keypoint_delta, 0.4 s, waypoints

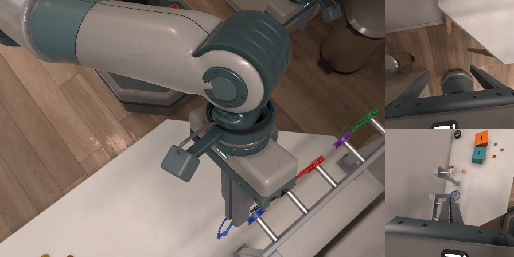R 60 504 43, 7 91 -42, -59 38 72, 4. L 204 719 464, 0 100 0, -78 0 -63, 128. Camera 889, -1 95 32, 100 1 0

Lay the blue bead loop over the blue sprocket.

R501500500503498496498501503 L500500500500500500500500500
